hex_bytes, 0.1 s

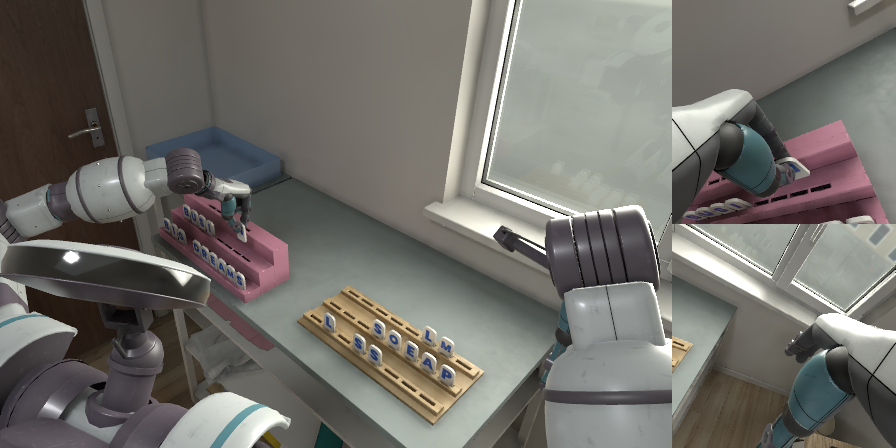R 330 491 468, 0 100 1, 81 -1 58, 119, tips 21 -14 152, 30 130 154, 6 130 155. L -249 735 1157, 6 99 8, -54 10 -84, 0, tips 21 -47 153, 25 -67 155, 9 -55 79. Camera 1738, 1 53 85, 100 -1 0

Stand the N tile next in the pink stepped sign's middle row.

8008008008008008000008008008008008008008008008006BB7C180780F7FE7F6FFF800800800800800800800800800
